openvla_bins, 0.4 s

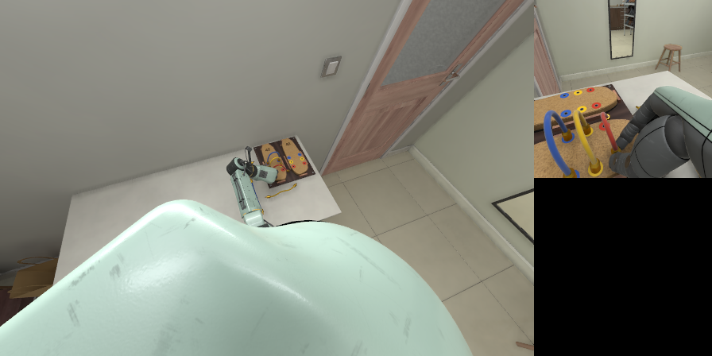R 25 -34 993, 17 -4 98, 94 32 -15, 0, tips 21 43 149, 22 70 151, 8 54 76, -13 52 67. Base. Head 43 60. Camera 1721, 0 -50 -87

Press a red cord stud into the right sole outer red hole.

128 129 129 128 128 128 0 128 132 126 129 123 126 128 128 128 128 128 128 128 128 128 128 128
